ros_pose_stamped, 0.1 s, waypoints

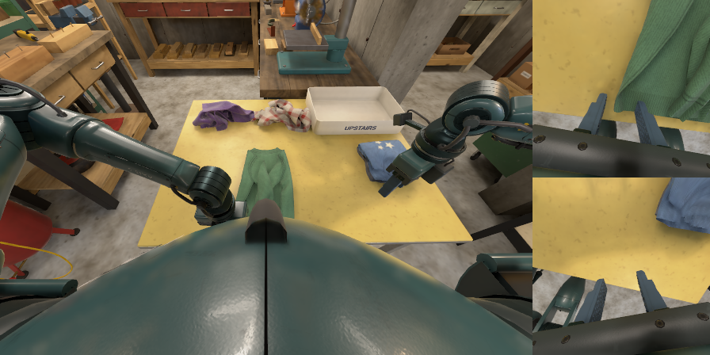R 337 -303 959, 0 0 -100, 48 -88 0, 45. L 278 99 838, -1 -1 -100, -6 -100 1, 42. Base. Head 0 54. Camera 102 0 1323, 58 0 -81, 0 -100 0
right_pose: {position: {x: 0.3365, y: -0.3029, z: 0.9586}, orientation: {x: 0.969, y: 0.249, z: -0.001, w: 0.000}}
right_gripper: {position: 0.0448}
left_pose: {position: {x: 0.2783, y: 0.0993, z: 0.8377}, orientation: {x: 1.000, y: -0.028, z: -0.003, w: 0.003}}
left_gripper: {position: 0.0421}
base: {forward: 0.0000, left: 0.0000, turn_left: 0.000}
head: {pan: -0.001, tilt: 0.948}

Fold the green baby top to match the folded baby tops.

right_pose: {position: {x: 0.3363, y: -0.3024, z: 0.9589}, orientation: {x: 0.970, y: 0.245, z: -0.002, w: 0.002}}
left_pose: {position: {x: 0.2779, y: 0.0991, z: 0.8385}, orientation: {x: 1.000, y: -0.028, z: -0.003, w: 0.003}}
left_gripper: {position: 0.0322}
base: {forward: -0.0002, left: 0.0000, turn_left: 0.000}
head: {pan: -0.001, tilt: 0.934}
